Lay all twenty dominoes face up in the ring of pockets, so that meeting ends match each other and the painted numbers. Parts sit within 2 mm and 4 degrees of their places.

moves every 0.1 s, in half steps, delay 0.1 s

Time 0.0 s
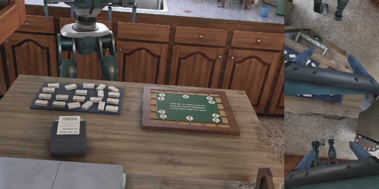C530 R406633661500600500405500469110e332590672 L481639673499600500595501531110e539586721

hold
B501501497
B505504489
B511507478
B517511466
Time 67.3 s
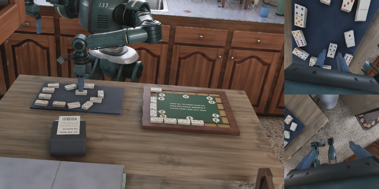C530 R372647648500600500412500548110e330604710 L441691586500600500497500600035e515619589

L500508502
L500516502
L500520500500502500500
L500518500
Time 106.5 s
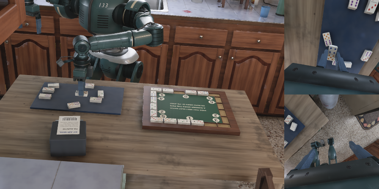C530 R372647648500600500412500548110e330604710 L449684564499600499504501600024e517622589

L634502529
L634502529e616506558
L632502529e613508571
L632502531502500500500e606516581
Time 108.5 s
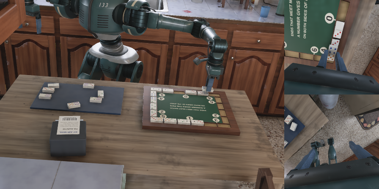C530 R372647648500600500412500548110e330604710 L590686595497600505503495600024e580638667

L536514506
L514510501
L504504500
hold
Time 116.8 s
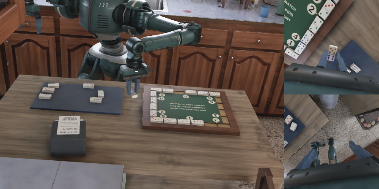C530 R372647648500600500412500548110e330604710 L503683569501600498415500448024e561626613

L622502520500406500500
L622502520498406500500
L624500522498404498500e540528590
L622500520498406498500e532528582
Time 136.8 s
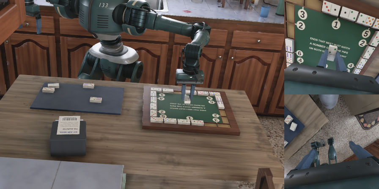C530 R372648648500600500412500548110e330604710 L562684565503600498400503498024e577634640

L621506474
L615510474498504496500
L601512477
L581512481498504498500
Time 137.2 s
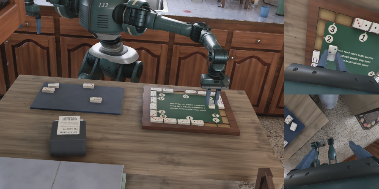C530 R372647648500600500412500548110e330604710 L588686561504600498400504501024e576633637

L555512484
L533512490
L514508493
hold
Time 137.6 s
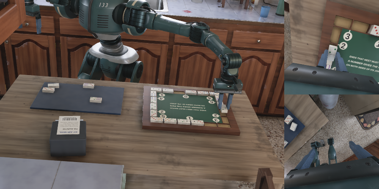C530 R372647648500600500412500548110e330604710 L599688559504600498400504502024e574631632

L498500498
L500500500
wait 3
L500506502
L500514504
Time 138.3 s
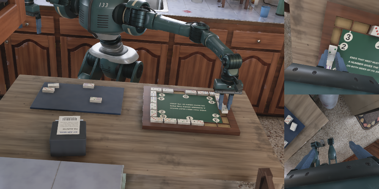C530 R372647648500600500412500548110e330604710 L599689558505600497400505502024e573631632

L500516502
L500514500
L498510502
L496506502
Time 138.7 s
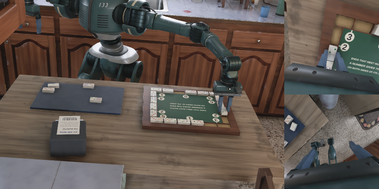C530 R372647648500600500412500548110e330604710 L599692559505600497400505502024e574631632

L498504502502500502500
L502506500504500506500
hold
hold
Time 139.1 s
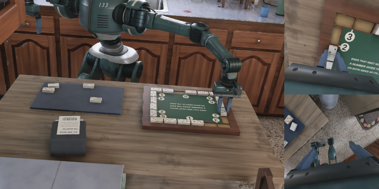C530 R372647648500600500412500548110e330604710 L598693559503600499400503502024e573631631

hold
L500502500500500500511
hold
hold
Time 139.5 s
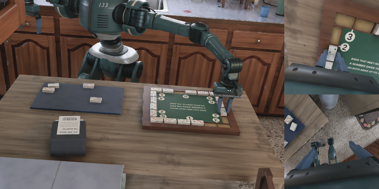C530 R372647648500600500412500548110e330604710 L598693559502600500400502502031e573631630

hold
L500492500
L498478500
L484468503500502500500
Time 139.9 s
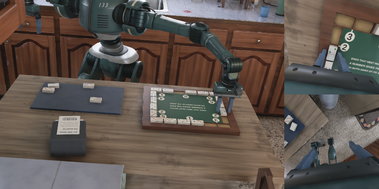C530 R372647648500600500412500548110e330604710 L598692559502600499400502502035e573631630

L464466508500508500500
L437470514500514500500e514512531
L409478520500518500500e515518537
L387486526502522500500e512514535
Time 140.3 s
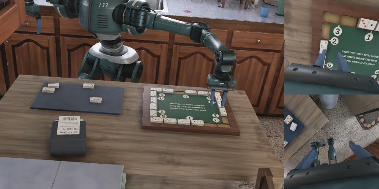C530 R372647648500600500412500548110e330604710 L588685561502600499400502509035e575632635

L376494528502524500500e508508524
L370498529502526500500e503506510
L366500529502526502500
L366500529502526502500
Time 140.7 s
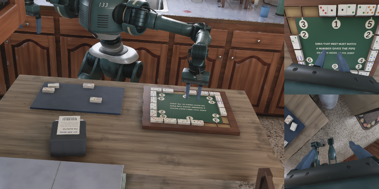C530 R372647648500600500412500548110e330604710 L561684567503600499404503527035e577635640

L364500529502528502500
L364500529502528502500
L366500529500526502500
L368502529500526502500
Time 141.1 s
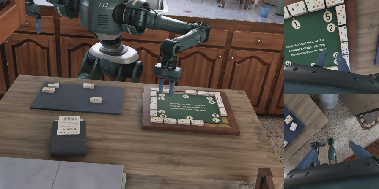C530 R372647648500600500412500548110e330604710 L529684573502600499412502548035e574631633

L366502529502528502500
L368500529502526500500
L367500527502526500500
L369500527502526502500e430470418
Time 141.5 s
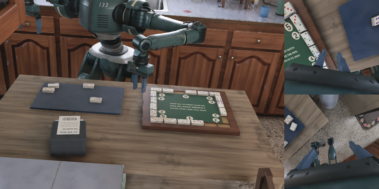C530 R372647648500600500412500548110e330604710 L503684579502600499422502563035e568628621

L369500527500526502500
L369498527500526502500
L368500529500526502500
L369500525500526500500
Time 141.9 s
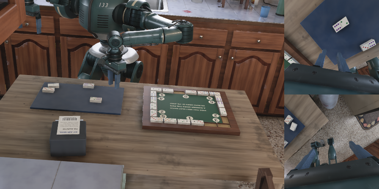C530 R372647648500600500412500548110e330604710 L474684585501600500436501577035e550622603

L367498525500526500500e378478444
L367500527500526502500e371484456
L369502525500526502500e370492469
L369506527500526502500e368496481
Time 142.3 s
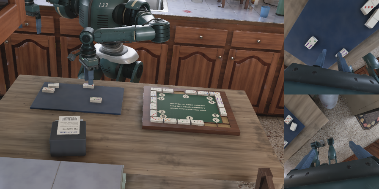C530 R372647648500600500412500548110e330604710 L446684591501600500452501588035e523618591

L369510525500526502500
L381514522500524502500
L399518519500520502500
L427520513498516502500
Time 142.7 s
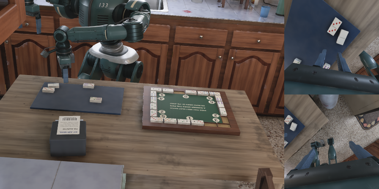C530 R372647648500600500412500548110e330604710 L419687596501600500469500595035e496619588

L452520507498510502500
L474516502500506500500
L490508499500502500500
hold
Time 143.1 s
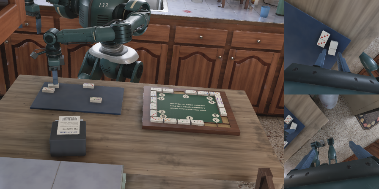C530 R372647648500600500412500548110e330604710 L410690598501600500476500597035e484622590

L502500500
hold
hold
L500508502
L500516504
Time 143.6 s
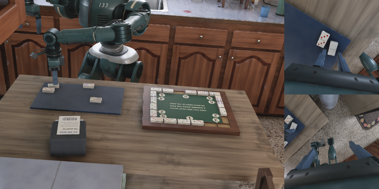C530 R372647648500600500412500548110e330604710 L410690598500600500476500597035e484622590

L500520504
L500520502
L500514500
L500508498500500500480
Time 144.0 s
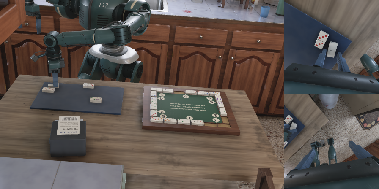C530 R372647648500600500412500548110e330604710 L410695599500600500476500597035e483624590

hold
hold
hold
L500496500
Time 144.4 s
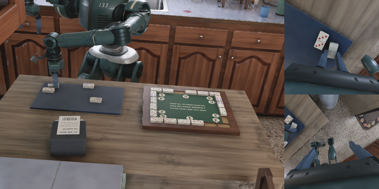C530 R372647648500600500412500548110e330604710 L410695598500600500476500597024e483624590

L502482500
L506464502
L524458500500502500500
L544460501
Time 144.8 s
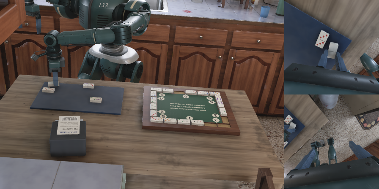C530 R372647648500600500412500548110e330604710 L410691599500600500476500597024e484622590

L572470499502504500500
L596480500502506500500
L614488500502506500500e614488496
L620494500502506498500e619488506
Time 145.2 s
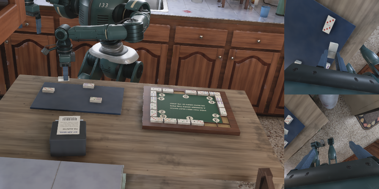C530 R372647648500600500412500548110e330604710 L428684598499600500479500598024e506618588

L622498500502506498500
L622500500502506498500
L622500500502506498500
L622502500504508498500
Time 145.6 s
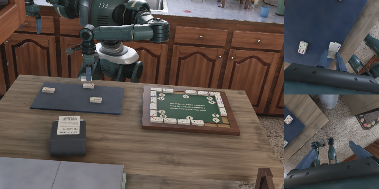C530 R372647648500600500412500548110e330604710 L451684598500600501483499599024e526618591

L622502500504508498500
L624502500502506498500
L622502500500506498500
L620500500502506498500
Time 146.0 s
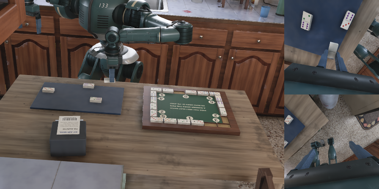C530 R372647648500600500412500548110e330604710 L478684598501600502488498599024e552623605

L622500498502508500500
L622502498502508500500
L622502498502506498500
L622500498502506498500e544534611
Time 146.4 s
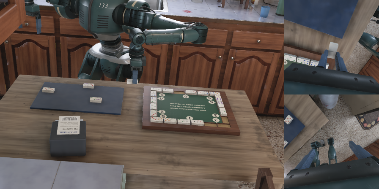C530 R372647648500600500412500548110e330604710 L504684598501600503493497600024e572631629

L622502496502506498500e533534606
L622504496502506500500e523528599
L620508496502506498500e514522585
L616510498500506498500e507504572
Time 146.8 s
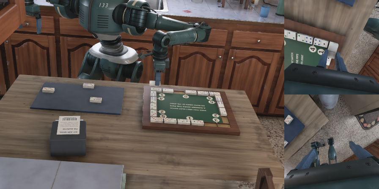C530 R372647648500600500412500548110e330604710 L531684598501600504497496600024e579637652

L602514497500506498500e506486556
L584516496
L556514496500504500500
L534512498
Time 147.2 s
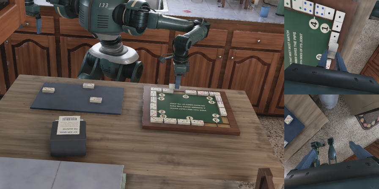C530 R372647648500600500412500548110e330604710 L553687598502600505501495600024e581637665

L516508499
L504504500
hold
hold
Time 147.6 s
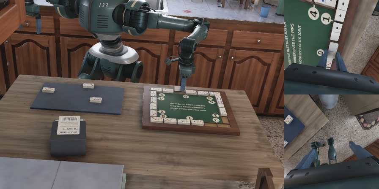C530 R372647648500600500412500548110e330604710 L558689598502600505503495600024e581637666

L500500500
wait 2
L500508500500498498500
L500514500500498496500
L500516500
